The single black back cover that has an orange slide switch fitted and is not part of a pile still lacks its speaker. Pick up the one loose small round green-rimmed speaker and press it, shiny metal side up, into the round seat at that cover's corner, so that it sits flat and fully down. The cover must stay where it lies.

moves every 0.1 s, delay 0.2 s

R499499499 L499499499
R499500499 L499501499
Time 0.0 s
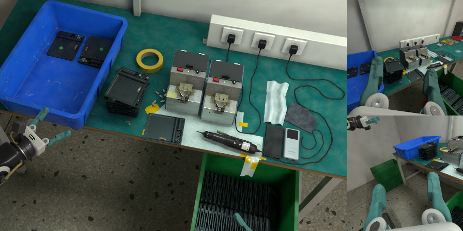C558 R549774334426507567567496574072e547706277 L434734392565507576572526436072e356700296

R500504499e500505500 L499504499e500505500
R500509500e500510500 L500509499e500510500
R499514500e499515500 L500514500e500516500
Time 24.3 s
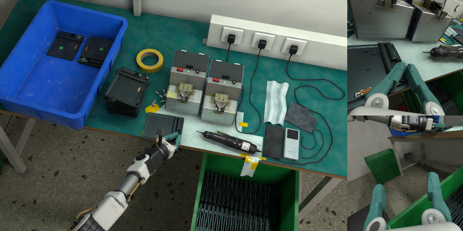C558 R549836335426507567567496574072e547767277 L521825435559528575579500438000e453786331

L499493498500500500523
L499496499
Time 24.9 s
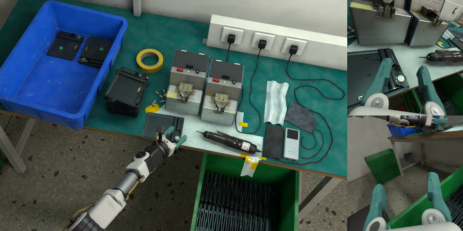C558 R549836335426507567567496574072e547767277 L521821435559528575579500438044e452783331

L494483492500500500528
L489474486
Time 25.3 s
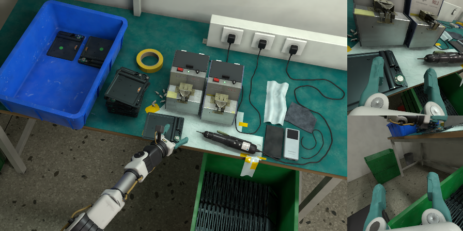C558 R549836335426507567567496574072e547767277 L519817433560528575579500438072e452780329

L484473478e494472477
L488481483500500500500e493479484
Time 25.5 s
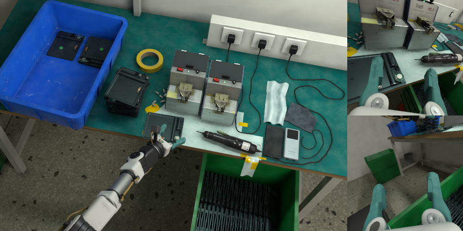C558 R549836334426507567567496574072e547767277 L516811429560528575579500438072e450773325

L492488489e494487491
L496494495
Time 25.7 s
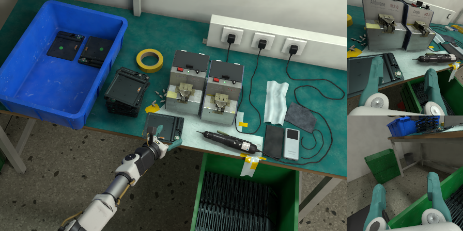C558 R549836334426507567567496574072e547767277 L513805425560527575579500438072e449767320

hold
hold
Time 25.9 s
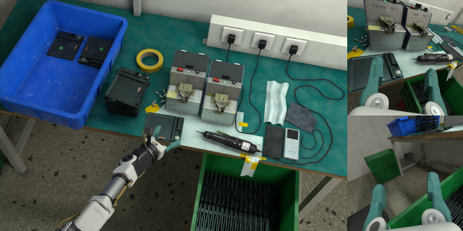C558 R549836335426507567567496574072e547767277 L511804423560527575578500438072e447763318

hold
hold
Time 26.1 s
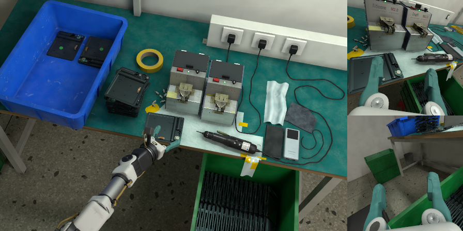C558 R549836335426507567567496574072e547767277 L511804423560528575579500438072e447763318

hold
hold
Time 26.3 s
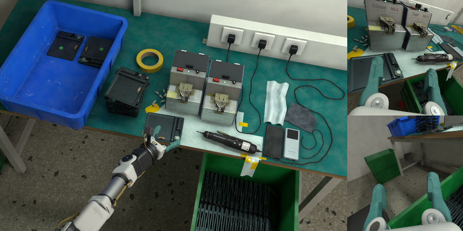C558 R549836335426507567567496574072e547767277 L511804423560528575579500438072e447763318

hold
hold
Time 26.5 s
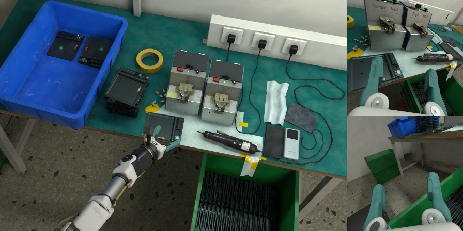C558 R549836335426507567567496574072e547767277 L511804423560528575578500438072e447763318

hold
hold
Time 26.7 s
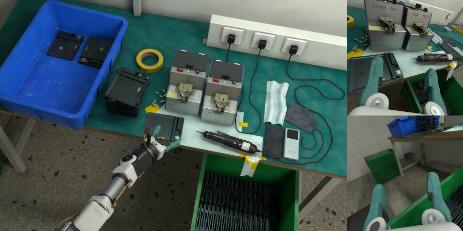C558 R549836335426507567567496574072e547767277 L511804423560528575578500438072e447763318

done
